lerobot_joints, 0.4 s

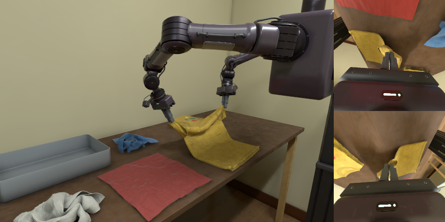R joints 102 43 -125 83 -58 36 44, 507 -220 977, -20 37 -91, -98 0 21, 4. L joints 96 48 -115 79 -66 35 36, 505 241 977, -19 -42 -89, 98 0 -21, 2. Torso joints 820. Base. Camera -195 935 1271, 70 -67 -25, -69 -73 2
{"right_j1.pos": 102.3, "right_j2.pos": 43.3, "right_j3.pos": -125.2, "right_j4.pos": 82.5, "right_j5.pos": -58.2, "right_j6.pos": 36.4, "right_j7.pos": 43.9, "right_grip.pos": 4, "left_j1.pos": 95.5, "left_j2.pos": 48.3, "left_j3.pos": -114.9, "left_j4.pos": 79.4, "left_j5.pos": -65.8, "left_j6.pos": 34.6, "left_j7.pos": 36.1, "left_grip.pos": 2, "t1.pos": 819.9, "forward.pos": 0.0, "left.pos": 0.0, "turn_left.pos": 0.0}

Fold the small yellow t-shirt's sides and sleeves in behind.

{"right_j1.pos": 102.3, "right_j2.pos": 43.3, "right_j3.pos": -125.2, "right_j4.pos": 82.5, "right_j5.pos": -58.3, "right_j6.pos": 36.4, "right_j7.pos": 43.9, "right_grip.pos": 3, "left_j1.pos": 95.6, "left_j2.pos": 48.4, "left_j3.pos": -114.9, "left_j4.pos": 79.4, "left_j5.pos": -65.8, "left_j6.pos": 34.6, "left_j7.pos": 36.1, "left_grip.pos": 3, "t1.pos": 820.0, "forward.pos": -0.1, "left.pos": 0.1, "turn_left.pos": 0.0}
